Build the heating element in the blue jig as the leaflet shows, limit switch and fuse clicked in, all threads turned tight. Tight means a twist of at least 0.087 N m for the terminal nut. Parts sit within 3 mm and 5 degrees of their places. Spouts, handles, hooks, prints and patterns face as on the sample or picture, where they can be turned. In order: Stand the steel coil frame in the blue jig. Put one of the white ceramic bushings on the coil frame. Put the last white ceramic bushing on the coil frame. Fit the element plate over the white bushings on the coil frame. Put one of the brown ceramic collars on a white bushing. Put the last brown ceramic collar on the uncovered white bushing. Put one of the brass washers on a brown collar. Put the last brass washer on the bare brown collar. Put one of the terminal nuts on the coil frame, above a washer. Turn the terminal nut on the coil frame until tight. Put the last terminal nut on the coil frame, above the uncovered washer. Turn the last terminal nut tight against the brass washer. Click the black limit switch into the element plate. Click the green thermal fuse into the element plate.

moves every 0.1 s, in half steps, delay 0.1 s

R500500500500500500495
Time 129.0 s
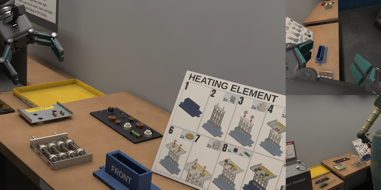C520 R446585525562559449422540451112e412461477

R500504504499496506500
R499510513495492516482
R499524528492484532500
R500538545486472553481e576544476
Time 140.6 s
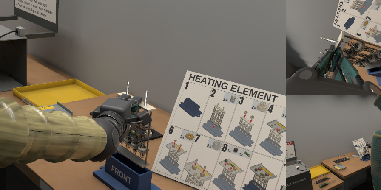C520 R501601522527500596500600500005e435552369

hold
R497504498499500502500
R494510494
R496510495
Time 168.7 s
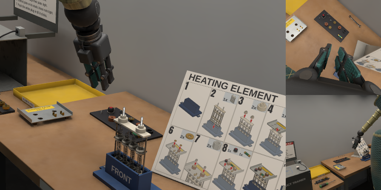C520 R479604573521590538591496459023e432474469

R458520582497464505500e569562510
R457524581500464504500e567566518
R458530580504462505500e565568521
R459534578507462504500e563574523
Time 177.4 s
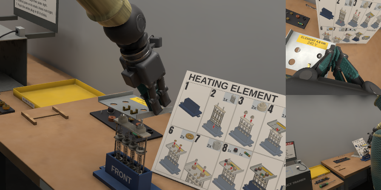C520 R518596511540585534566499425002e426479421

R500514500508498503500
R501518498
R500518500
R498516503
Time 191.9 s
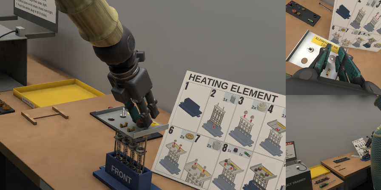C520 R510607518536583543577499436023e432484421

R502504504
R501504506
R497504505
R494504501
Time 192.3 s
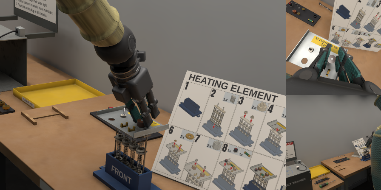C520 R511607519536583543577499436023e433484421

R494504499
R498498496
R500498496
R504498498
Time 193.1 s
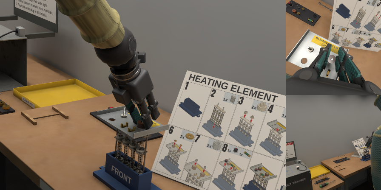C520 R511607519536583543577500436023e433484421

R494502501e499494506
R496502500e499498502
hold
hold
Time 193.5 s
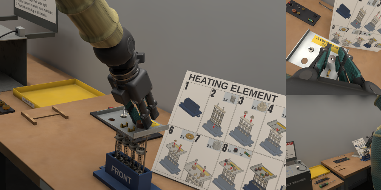C520 R511607519536583543577499436023e432483422

hold
R500502500500500500510
R500502500500500500509
hold
hold
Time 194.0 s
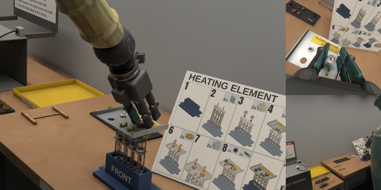C520 R511608519536583543577499436032e432483422

R497494501
R497478501
R498460511500498500500
R495448527500494500500
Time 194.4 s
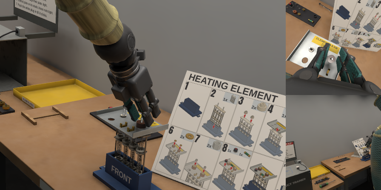C520 R510604519536583543577500436032e431484420

R489462552500490500500
R483490581499486502500e527506536
R480514601499482502500e541510559
R480520605499480502500e546518562
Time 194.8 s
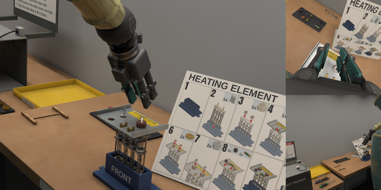C520 R507599535530584545583500445032e436486425

R477522601500478500500
R477522598500480500500
R478524600500480500500
R479524602500480500500
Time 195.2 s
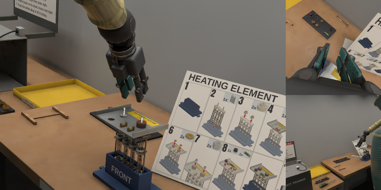C520 R503604557523584548591499458032e446491438

R478528600500480500500e543534567
R478532597500480500500e542538569
R478536597502480501500e543546567
R479540595502480501500e542550566
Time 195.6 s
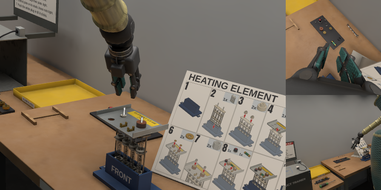C520 R498611578515585550596500472032e455499454

R482542594503480499500e539554566
R480544593503480499500e537558565
R480544593504480500500e537562565
R481546592504480500500e533564565
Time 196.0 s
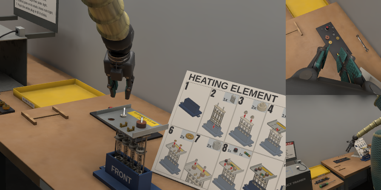C520 R494620599507584553599500487032e464512469

R481546592504480498500e530568566
R480546593504480498500e527574566
R482546586503482499500e522570563
R486552569503486499500
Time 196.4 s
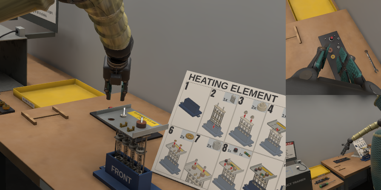C520 R490630618499584554600500502032e469527483

R490548546503490499500
R495540520
R500526504
R500512500
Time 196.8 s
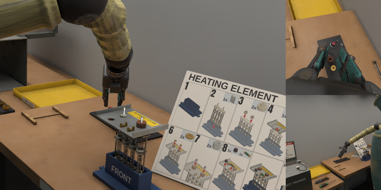C520 R489639625497583555600500506032e471535489

hold
hold
hold
R500512500
R500526500
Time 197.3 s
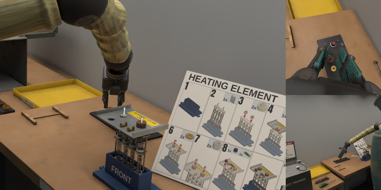C520 R489639625497583555600499506032e471536489

R499534502
R501532503
R500528500
R500522500
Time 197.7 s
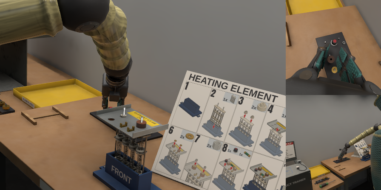C520 R489647625497583555600500506032e472540491

R500516500
R497512501
hold
R500500500
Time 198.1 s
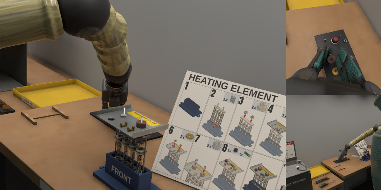C520 R489650625497583555600499506032e473542492

hold
R500500500500500500486
hold
hold
hold
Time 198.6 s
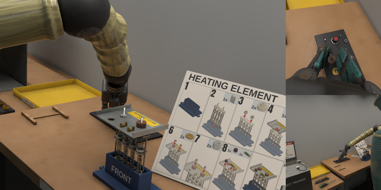C520 R489650625497583555600499506032e473542492

hold
hold
hold
hold
R500500500500500500493
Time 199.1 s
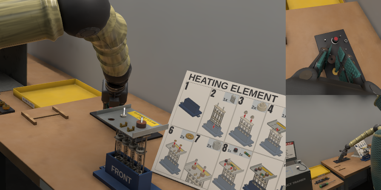C520 R489650625497583555600499506023e473542492

R500500500500500500504
hold
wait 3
R500484500e496484500
R500466500
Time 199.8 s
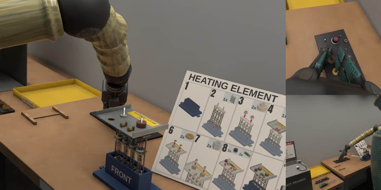C520 R489650625497583555600500506023e472541492

R500446493498502499500
R503434480498508499500
R506428459497516501500
R509430440497522501500
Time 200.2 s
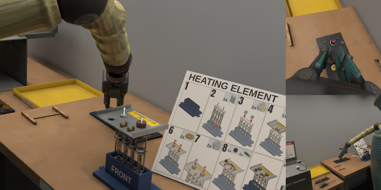C520 R490638622500583555600499502023e469528487

R511436425496528502500e458394465
R514442417494532501500
R515444415494534501500
R515446415494534501500
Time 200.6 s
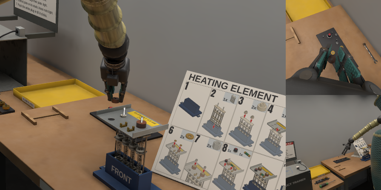C520 R492624605511585552598500480023e459505479

R516446413494534501500
R514448412494532501500e427406485
R515450411496532500500e422412489
R515454411497534498500e421418491
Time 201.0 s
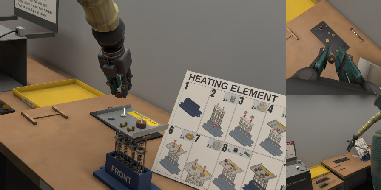C520 R496613586522586546590500457023e443485475

R516458406498536499500e420426495
R516460406498534499500e419430502
R517464405499534497500e421438505
R517468405500534496500e422444513
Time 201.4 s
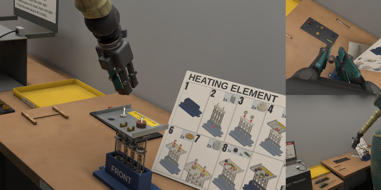C520 R499603565534585539576499435023e427470473

R517470405502534497500e422450515
R518470403502534497500
R515474408502532497500
R514482417500528496500
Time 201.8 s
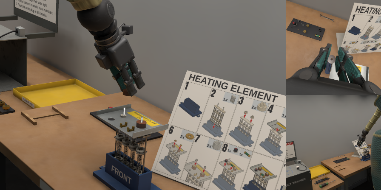C520 R502597544545583532558500418023e411461475

R509498447499518497500
R505514480498508499500
R502516497
hold
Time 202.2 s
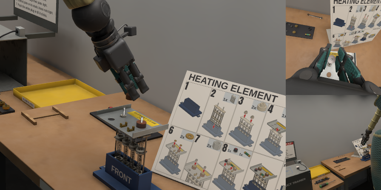C520 R504597535550583526548499412023e407459480

hold
hold
R493504493
R485506486
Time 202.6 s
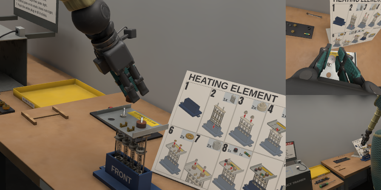C520 R504597534550583526548499412023e407459481

R482504484502502501500
R484506488
R491510492
R497510498
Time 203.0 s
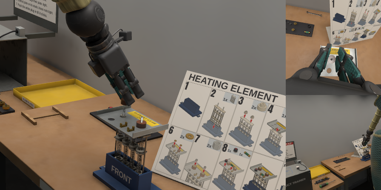C520 R500599531549583527547500412023e405458482

R500508500
R500508500
R500512500
R499518502
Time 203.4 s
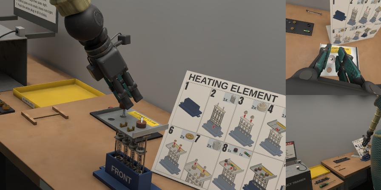C520 R500601531549583526547500412023e406459484

R499522502
R499526502
R499522502
R498514499
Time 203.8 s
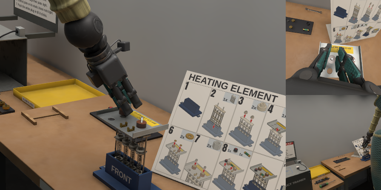C520 R500606531549583526547500412023e408461491

R498506499
hold
R500504500
hold
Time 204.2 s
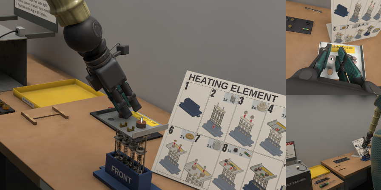C520 R500607531550583527547500412023e408461491

hold
R500504500498500499510
R500504500498500499509
hold
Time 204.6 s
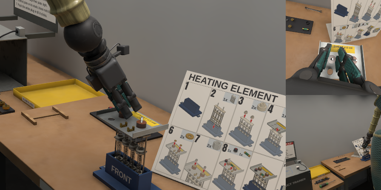C520 R500607531550583526547499412033e407461493

hold
hold
hold
hold
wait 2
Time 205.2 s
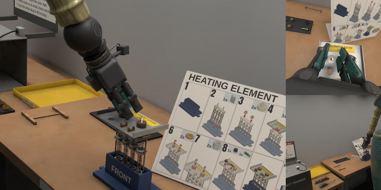C520 R500607531550583526547499412032e407461493

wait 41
R499500502
R499488502
R500472504500498500500
R499456516500494500500
R502456534500490500500
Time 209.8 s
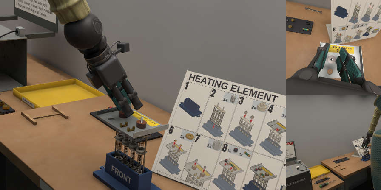C520 R500603532550583526548499412032e406459485

R503484563500484500500
R505516588502478501500
R507534599502474501500
R507536596500472500497
